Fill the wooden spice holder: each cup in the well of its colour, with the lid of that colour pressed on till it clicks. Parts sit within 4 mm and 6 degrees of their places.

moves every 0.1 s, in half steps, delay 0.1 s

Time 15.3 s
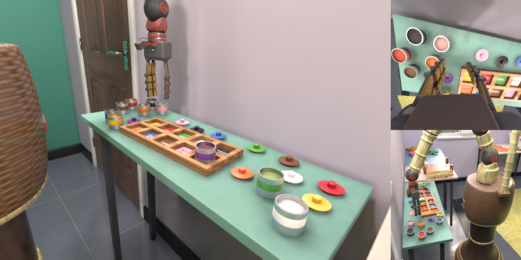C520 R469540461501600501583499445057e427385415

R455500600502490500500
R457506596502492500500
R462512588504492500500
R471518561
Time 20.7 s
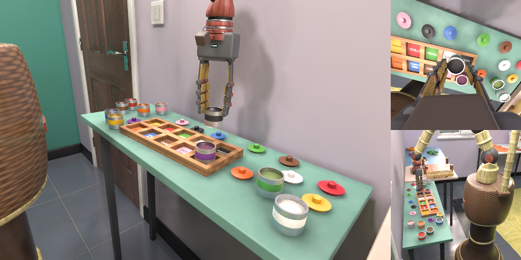C520 R517535390501600503588501453048e451384375

R520512464
R508508487
R500500498
hold
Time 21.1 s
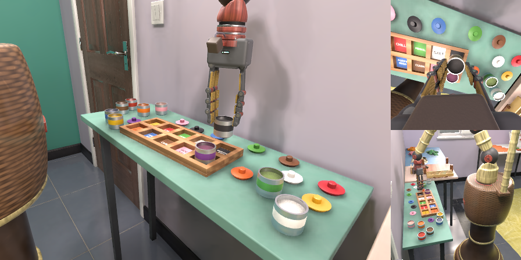C520 R522538383501600502588500453048e455387370

hold
hold
hold
hold
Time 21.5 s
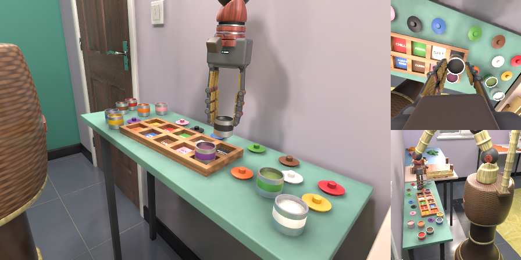C520 R521538383501600502588500453048e455387370

R496496502
hold
hold
hold
R500508502
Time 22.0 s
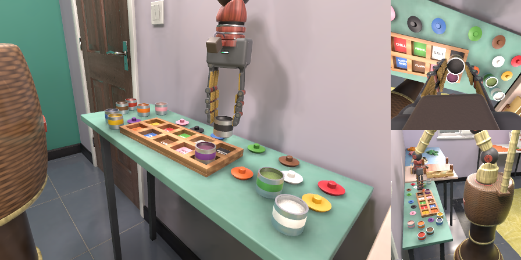C520 R521538383501600502588500453048e455387370

R500522502
R500538502
R500544500
R498538500
